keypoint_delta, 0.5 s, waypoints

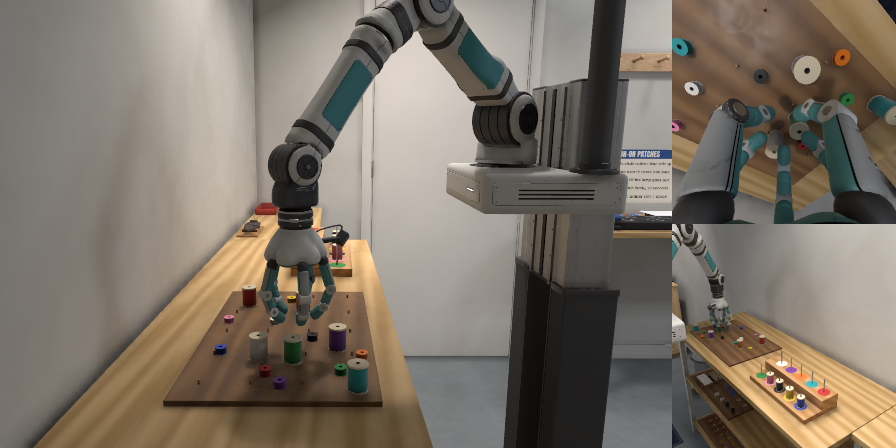R -67 307 851, 0 100 1, -32 1 -95, 46, tips 0 -31 147, 29 -9 147, 18 25 147, -19 25 146, -29 -10 147. Base. Camera 396, 0 18 98, 100 -1 0

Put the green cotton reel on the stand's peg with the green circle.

R496511468501500503498499494t500500499i499500500m500500499r499500500l500500500 B500500500
